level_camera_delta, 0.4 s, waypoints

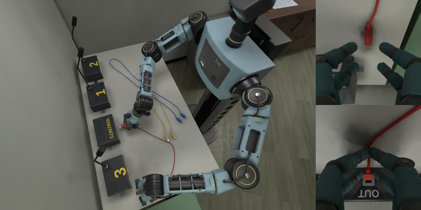R -143 873 332, -45 88 -17, 36 0 -93, 0, tips 18 -3 130, 19 6 131, -19 12 130, -19 -13 130. L -43 852 -7, -24 97 -9, 36 0 -93, 31, tips 19 23 131, 19 -24 131, -19 -23 131, -19 23 131. Base. Camera 903, 3 88 47, 100 -3 0

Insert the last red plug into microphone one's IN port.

R478499492500500500500t500539463i500451436m500449441r500550442 L500500500500500500499t500500500i500500500m500500500r500500500 B500500500
